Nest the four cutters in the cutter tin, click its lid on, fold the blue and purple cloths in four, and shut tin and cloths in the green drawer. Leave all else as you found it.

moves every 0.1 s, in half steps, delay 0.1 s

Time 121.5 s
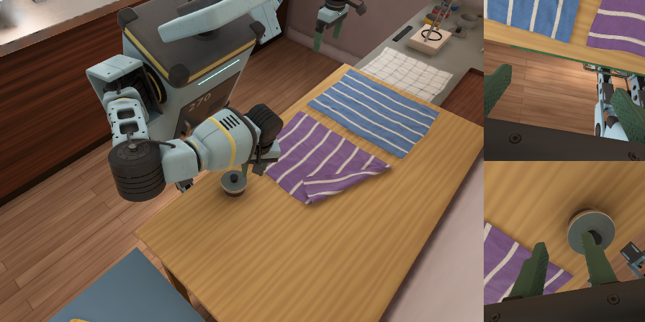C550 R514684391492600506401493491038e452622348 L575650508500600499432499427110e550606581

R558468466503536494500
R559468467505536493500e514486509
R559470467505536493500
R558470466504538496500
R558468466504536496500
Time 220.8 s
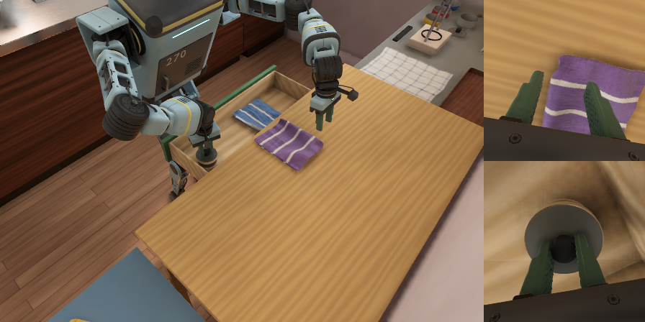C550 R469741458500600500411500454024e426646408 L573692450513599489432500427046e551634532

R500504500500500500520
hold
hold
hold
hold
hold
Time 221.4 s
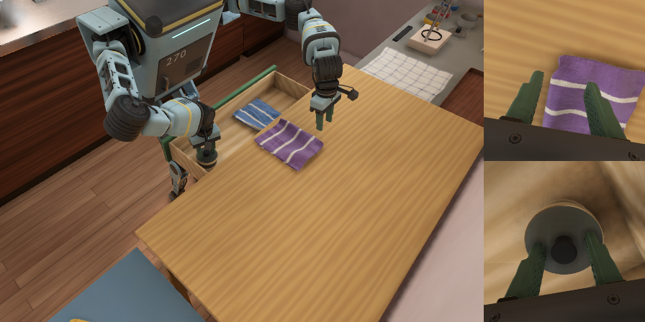C550 R469742458500600500411500454044e426646408 L573692450513599489432500427046e551634532

R500478500 L500516503
R500454500 L500534506
R503428500 L500540508
R510410502 L501534507
R529406506e507436507 L500520506
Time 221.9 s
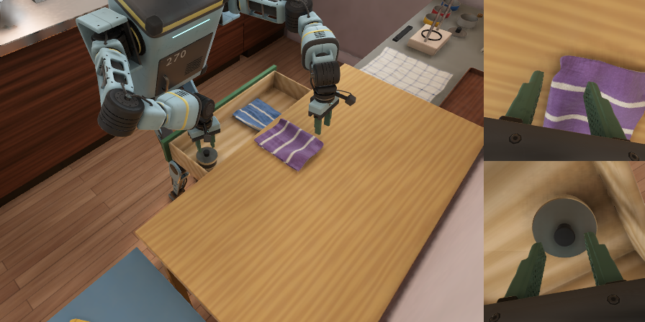C550 R470727458501600500411501454044e423637407 L573699451513599489432500426046e552638534

R549412509499500501500
R569424513
R581436518
R590446518499496499500
R594454520496494496503
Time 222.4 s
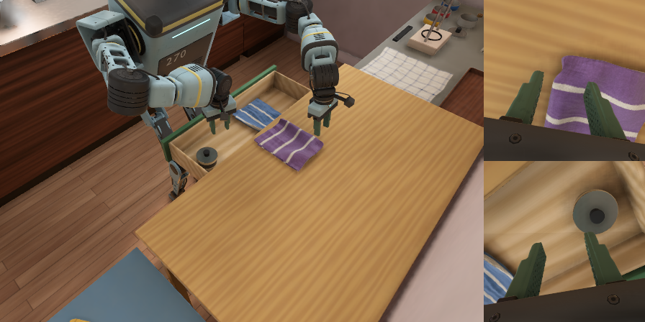C550 R489707462500600499412500453044e435626414 L572700452513599489432500427046e553638534

R597466523492490494500e570480547
R601474524489488491500e571480554
R604484527486484488500e571492557
R604492527485480487500e572504561
R606498527482478486500e565506562
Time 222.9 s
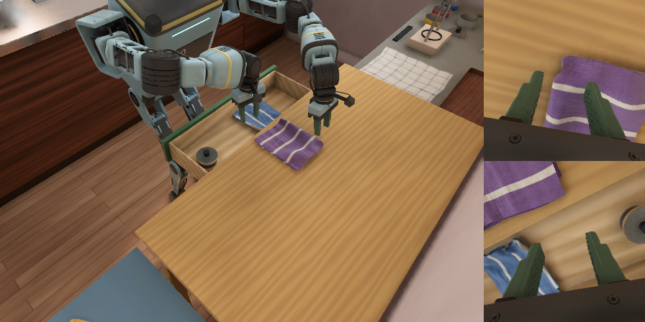C550 R516701469509599490419501442047e454623428 L572701452513599489432500427046e553639534

R606496527482480486500e562508568
R602498529484480485500e558512569
R595502527485480487500e549514566
R577500519486484488500
R552500512490488492500
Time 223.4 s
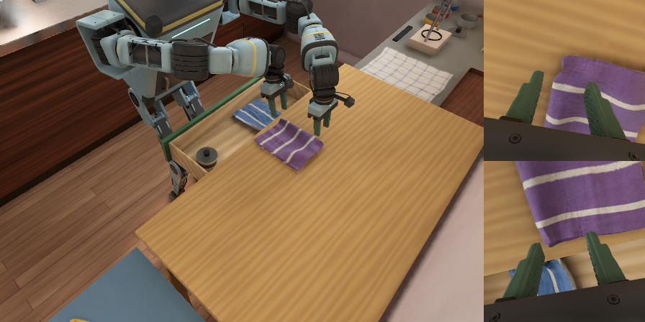C550 R542700476523595478431500428047e469626446 L573700452513599489432500427046e553638534

R525502504496494496500
R508500500
hold
hold
R500516500 L499516499
R499534501 L496534498
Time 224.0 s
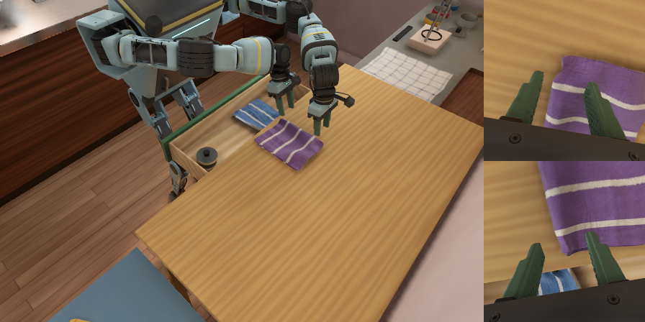C550 R545700477525594477432500426047e470627448 L572700452513599489432500427046e552639534

R497550503 L494552497
R498558504 L492558497
R498552504 L493550498
R500538503 L497538500
R500528500 L500528500
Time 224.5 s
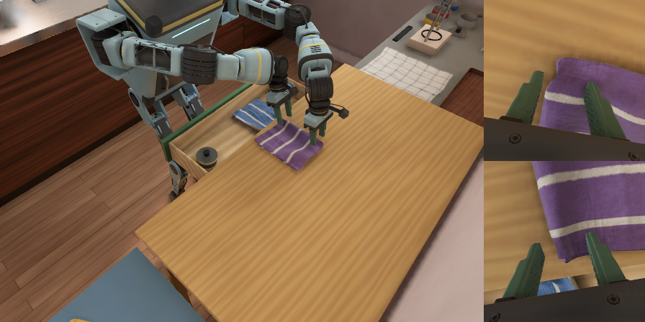C550 R545713478525594477432500426047e472635450 L571713451513599489432500426046e551646532

R500524500 L500524500
R500512500 L499512499
R499504499500500500491 L499504499500500500493
hold
R500502500500500500486 L500502500500500500488
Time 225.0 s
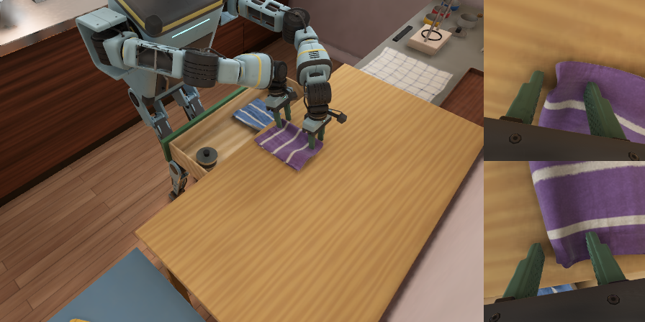C550 R545717478525594477432500426039e472636450 L571717451513599489432500426039e551647532

hold
R501502501501500499490 L501502501500502500490
R500502500501500499490 L501500501500502500490
R500502500500502500493 L501500501500500500493
hold
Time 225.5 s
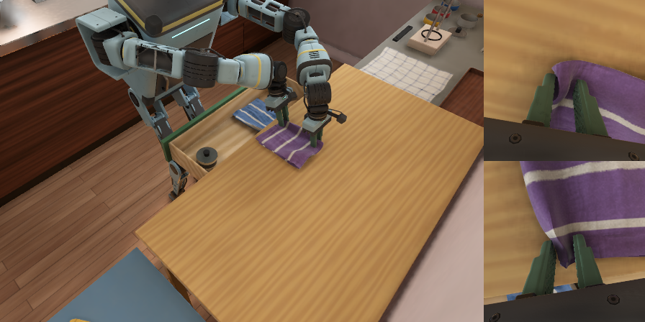C550 R545717478526594477432500427015e472636450 L571717451512599488432500427015e551647532

R501502501500500500494 L501500499500500500494
R500502500501500499500 L501500499500502500500
L499502499500502500495
R499502501501502501495
L500500500
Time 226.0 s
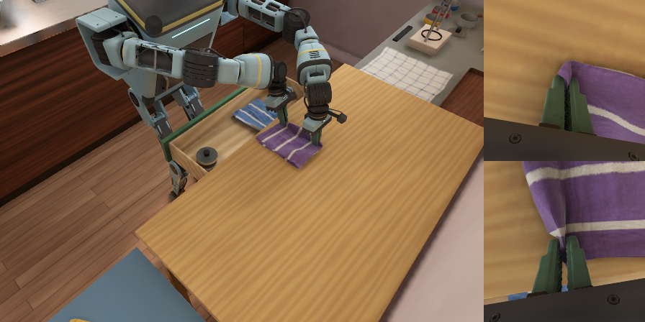C550 R545717478526594476432501427005e472636450 L571717451512599488431500427003e551647532

hold
hold
R499484501500498500500 L500482500500498500500
R497462503500496500500 L499458501
R490432507 L493432507500498500500
